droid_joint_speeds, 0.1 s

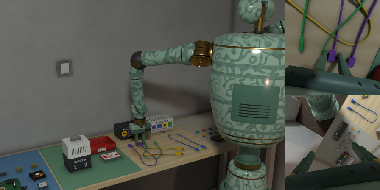R joints 119 1 -109 102 136 -80 115, 344 55 366, 0 0 -100, 0 100 0, 110. L joints 49 85 -121 86 97 -18 42, 147 574 12, 0 -1 -100, -60 80 -1, 29. Torso joints 426. Base. Camera -1538 72 812, 92 27 -28, 27 -96 -1

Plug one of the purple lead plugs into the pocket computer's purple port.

[0.00, 0.01, 0.00, 0.01, 0.00, 0.00, 0.00, 0.00, 0.01, 0.01, 0.00, 0.01, -0.04, -0.01, 0.04, 0.73, -0.001, 0.000, 0.000, 0.00]
